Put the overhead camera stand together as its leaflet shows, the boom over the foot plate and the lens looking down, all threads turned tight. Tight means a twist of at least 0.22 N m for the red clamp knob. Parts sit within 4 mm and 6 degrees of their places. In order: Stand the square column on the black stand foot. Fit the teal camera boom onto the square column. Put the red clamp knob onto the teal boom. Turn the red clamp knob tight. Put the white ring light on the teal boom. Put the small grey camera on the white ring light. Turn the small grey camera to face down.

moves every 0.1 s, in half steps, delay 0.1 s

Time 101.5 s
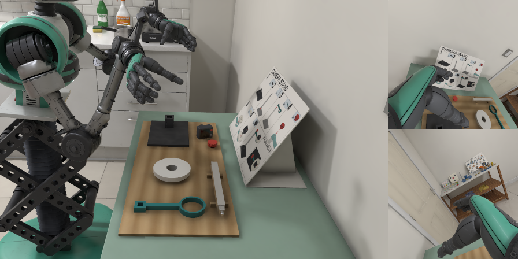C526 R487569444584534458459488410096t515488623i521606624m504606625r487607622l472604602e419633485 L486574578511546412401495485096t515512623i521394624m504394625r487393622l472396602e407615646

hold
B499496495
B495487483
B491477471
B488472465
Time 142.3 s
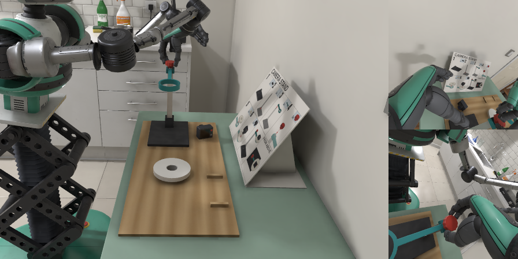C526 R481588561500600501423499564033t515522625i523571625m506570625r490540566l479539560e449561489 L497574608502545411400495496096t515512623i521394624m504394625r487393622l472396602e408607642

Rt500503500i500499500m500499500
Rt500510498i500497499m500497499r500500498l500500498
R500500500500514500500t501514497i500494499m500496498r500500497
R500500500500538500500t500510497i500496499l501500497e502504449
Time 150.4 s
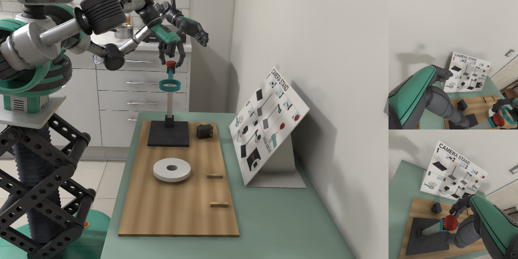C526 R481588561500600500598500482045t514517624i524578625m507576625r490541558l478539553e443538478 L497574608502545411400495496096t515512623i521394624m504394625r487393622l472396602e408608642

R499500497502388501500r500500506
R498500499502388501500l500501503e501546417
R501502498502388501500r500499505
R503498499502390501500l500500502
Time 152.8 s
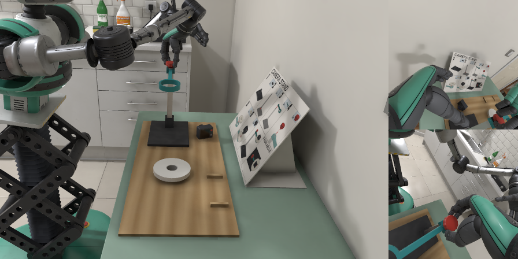C526 R482588561501600500457501590031t514524624i524569625m506569625r490540560l479540554e448556471 L498574608502545411400495496096t515512623i521394624m504394625r487393622l472396602e408607642

R497498501502610501500
R497498501501606498500
R497498501501604498500r500501499l500501499e467422473
R497498501501602498500
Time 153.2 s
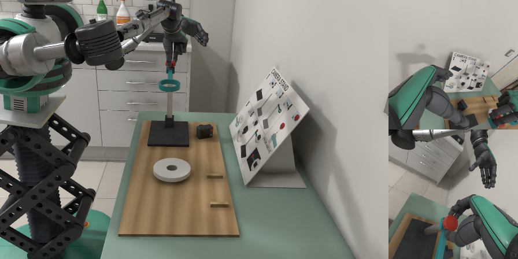C526 R481588561500600500534500594031t514524624i524569625m506569625r491540558l479540553e443544460 L497574608502545411400495496096t515512623i521394624m504394625r487393622l472396602e408607642

R499498502500602500500
R498498504500604500500r499501499l500501499
R499498502500608500500e479434573
R499498502500612500500
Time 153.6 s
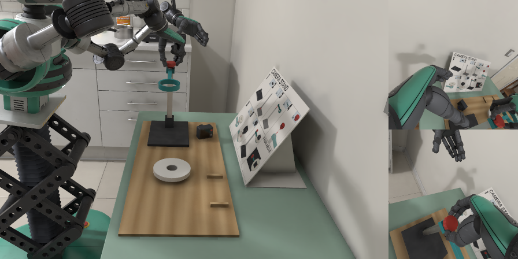C526 R481588561500600500584500555031t514524624i524569625m506569625r490541557l479541552e439533465 L497574608502545411400495496096t515512623i521394624m504394625r487393622l472396602e408607642

R501498503498616499500t503517496r500502499e484460607
R499498502498616499500
R499498502497614501500
R499498502499614502500e518550598
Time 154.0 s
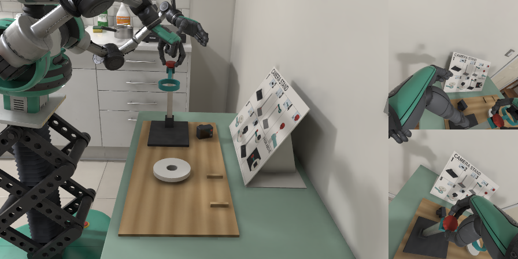C526 R481588561500600501594500466031t514524624i524569625m506569625r490543556l478541551e435525490 L497574608502545411400495496096t515512623i521394624m504394625r487393622l472396602e408607642

R497498501499606502500t502510498i499495499m500496499e534584581
R498500499499588502500t500501500i500499500m500499500e526578566
R499500497499550502500t500499500i500501500m500501500
R496500498499492502500t500499500i500502500m500501500
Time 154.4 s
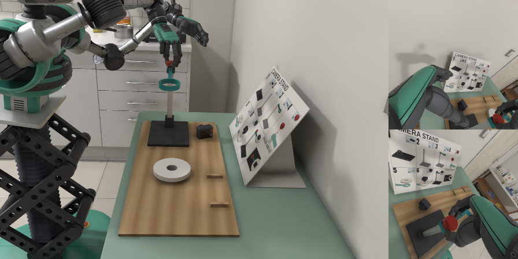C526 R482588562500600501551501414033t514522624i524570626m506570626r490543556l478541551e440538503 L498574608502545411400495496096t515512623i521394624m504394625r487393622l472396602e408607642

R495500497499442502500t501498500i500502500m500502500
R496500498500410500500t500498500i500503500m500503500
R499500497500394500500t500494500i500506500m500506500r500499502l500499502
R499500497500388500500t500496500i500505500m500506500r500499504l500498505e516514393
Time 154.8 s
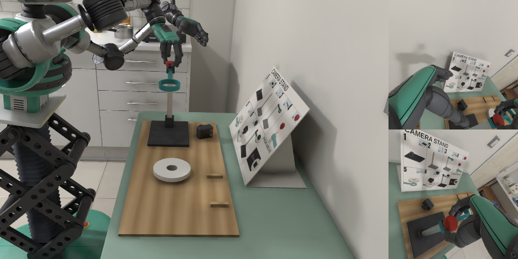C526 R481588561500600500583500445038t514520624i524573626m506572626r490543556l478541551e442536489 L497574608502545411400496496096t515512623i521394624m504394625r487393622l472396602e408607642

R498500499502388501500t501497500m500504500l500499504
R498500499502388501500r500499506
R500498500502388501500l501499503e502540406
R500500500502388501500r500499505
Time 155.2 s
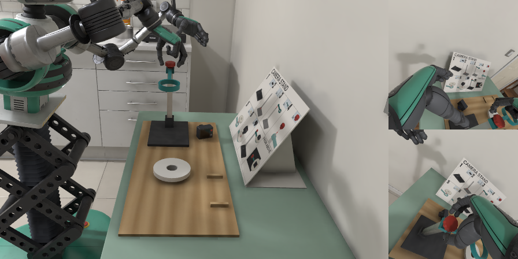C526 R481588561500600500599500514046t515517624i524577626m506577626r490541561l478540555e444541472 L497574608502545411400495496096t515512623i521394624m504394625r487393622l472396602e408607642

R501500498502390501500r500499503l501499503
R501500498503392499500r500500502e504554462
R503500499502392501500r500500501l500500502
R503500499502392501500
